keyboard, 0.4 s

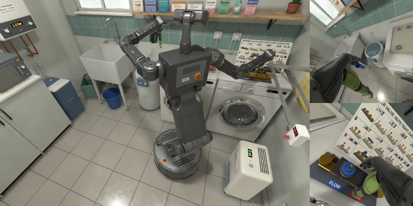R 885 762 1209, -2 100 -1, 36 2 93, 74, tips 15 2 124, 24 91 125, 6 92 125, -10 41 66, -22 40 59. L -2 499 1262, 0 100 0, 39 0 -92, 96, tips 15 12 123, 21 -106 124, 4 -106 125, -13 -107 122, -28 -104 102. Base. Camera 1700, -4 68 73, 100 5 0

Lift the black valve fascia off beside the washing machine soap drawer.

R> f6 x8 thumb 0 6 0 index 0 -6 0 middle 0 -6 0 little 1 -1 0
